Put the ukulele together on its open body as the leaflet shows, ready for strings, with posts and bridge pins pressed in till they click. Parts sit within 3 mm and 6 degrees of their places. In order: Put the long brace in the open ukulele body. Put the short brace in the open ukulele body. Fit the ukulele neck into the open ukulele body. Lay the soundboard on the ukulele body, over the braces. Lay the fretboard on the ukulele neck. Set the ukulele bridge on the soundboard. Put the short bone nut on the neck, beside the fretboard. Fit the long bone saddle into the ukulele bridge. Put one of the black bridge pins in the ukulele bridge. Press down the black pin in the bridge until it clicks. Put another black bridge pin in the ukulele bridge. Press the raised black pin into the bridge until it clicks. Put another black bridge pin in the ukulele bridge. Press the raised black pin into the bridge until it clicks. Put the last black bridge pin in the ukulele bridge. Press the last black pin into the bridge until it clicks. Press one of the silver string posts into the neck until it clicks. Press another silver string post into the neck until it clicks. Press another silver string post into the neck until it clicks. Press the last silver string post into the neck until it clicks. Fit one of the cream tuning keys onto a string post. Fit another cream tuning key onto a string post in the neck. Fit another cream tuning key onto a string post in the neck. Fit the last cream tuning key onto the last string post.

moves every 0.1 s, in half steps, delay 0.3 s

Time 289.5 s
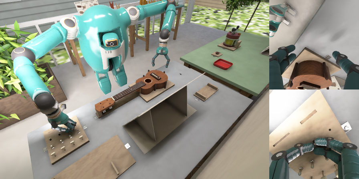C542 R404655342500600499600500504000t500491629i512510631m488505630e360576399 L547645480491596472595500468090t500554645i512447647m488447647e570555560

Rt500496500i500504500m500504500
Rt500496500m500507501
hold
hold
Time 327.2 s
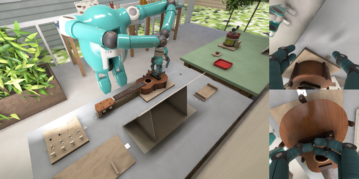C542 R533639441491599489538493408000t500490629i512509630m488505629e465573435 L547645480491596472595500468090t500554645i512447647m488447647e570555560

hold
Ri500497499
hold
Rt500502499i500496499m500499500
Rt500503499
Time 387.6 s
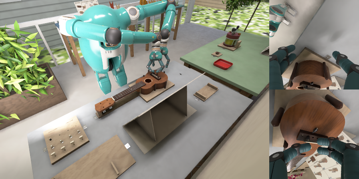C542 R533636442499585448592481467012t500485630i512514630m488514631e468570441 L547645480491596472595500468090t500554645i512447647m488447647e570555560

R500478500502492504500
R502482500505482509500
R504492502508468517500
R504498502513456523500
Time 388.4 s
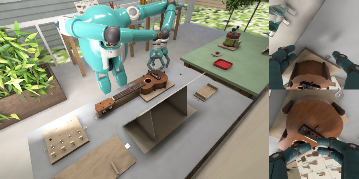C542 R534632442500589455600497494013t500484630i512514630m488514631e467567439 L547645480491596472595500468090t500554645i512447647m488447647e570555560

R508504503514440520500e497494490
R508504503514440518500e497496492
R508504503514440517500e495502493
R506504503514438515500e495504494
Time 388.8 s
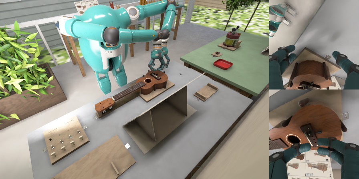C542 R536633443501594466592513538013t500484630i512514630m488514631e466567437 L547645480491596472595500468090t500554645i512447647m488447647e570555560

R507506505514438513500
R507506505513438511500
R506508503513438511500
R506506501513440509500
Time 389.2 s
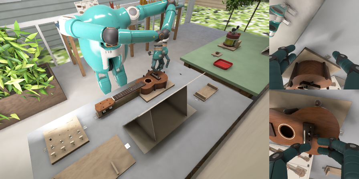C542 R537634444503597476562517576013t500484630i512514630m488514631e466567435 L547645480491596472595500468090t500554645i512447647m488447647e570555560

R506506503511442507500
R504508502509450505500
R504508502508462501500
R502508502506474499500
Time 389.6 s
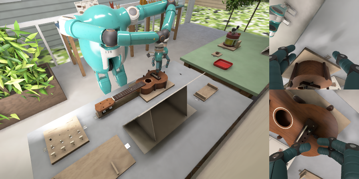C542 R539635445504599488521511597013t500484630i512514630m488514631e465569434 L547645480491596472595500468090t500554645i512447647m488447647e570555560

R502508502502482502500
hold
R500500500500498500500
hold
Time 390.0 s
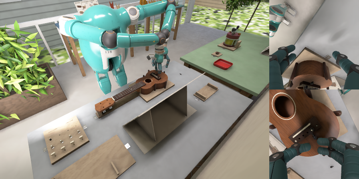C542 R540637446505600494494506600013t500484630i512514630m488514631e464571433 L547645480491596472595500468090t500554645i512447647m488447647e570555560

hold
R498510500500496500500
R498518502500490500500
hold
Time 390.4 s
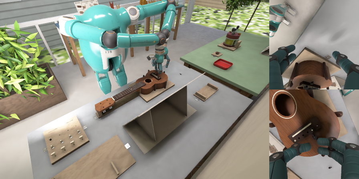C542 R540637446505600494492506599013t500484630i512514630m488514631e464571434 L547645480491596472595500468090t500554645i512447647m488447647e570555560

R500504502
R500506500
R500514500
R502516500e502502502
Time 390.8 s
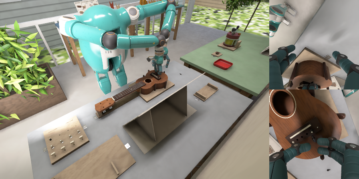C542 R539640446505600494487506599013t500484630i512514630m488514631e464573433 L547645480491596472595500468090t500554645i512447647m488447647e570555560

R500514500
hold
R500502500
Rt500506500i500496500m500496500
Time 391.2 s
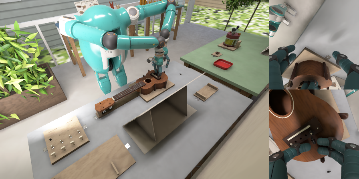C542 R540643446505600494487506599013t500484630i512514630m488514631e464574434 L547646480491596473595500468090t500554645i512447647m488447647e570555560

Ri500495500m500495500
Rt500506500i500495500m500495500
Rt500504500i500495500m500495500
Rt500503500i500495500m500495500
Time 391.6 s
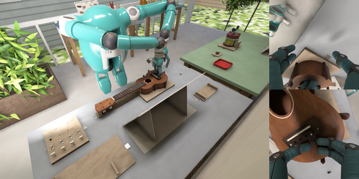C542 R540643446505600494487507599009t500487630i512513631m488513631e464574434 L547645480491596472595500468090t500554645i512447647m488447647e570555560

Rt500499500i500499500m500499500
Rt500501498i500499499m500500499
Rt500502497i500498498m500500498
Rt500502498i500499499m500500499
